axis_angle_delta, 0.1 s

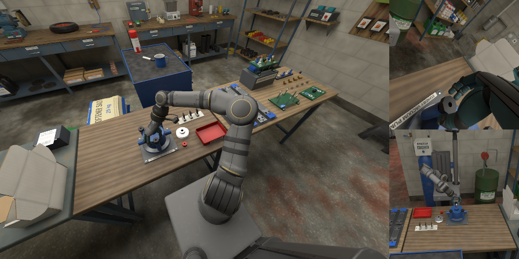R 417 135 131, 0 -1 -100, -25 97 -1, 38, tips 13 14 105, 21 65 105, 5 64 105. Base. Camera 8 124 660, 56 -28 -78, -45 -89 0

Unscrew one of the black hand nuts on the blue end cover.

position: 0.1 0.0 0.0; rotation: 0.02 0.01 -1.00 38.0; gripper: 3.9; thumb: 0.0 -0.1 0.0; index: 0.0 0.0 0.0; middle: 0.1 0.1 0.0
base: 0.0 0.0 0.0
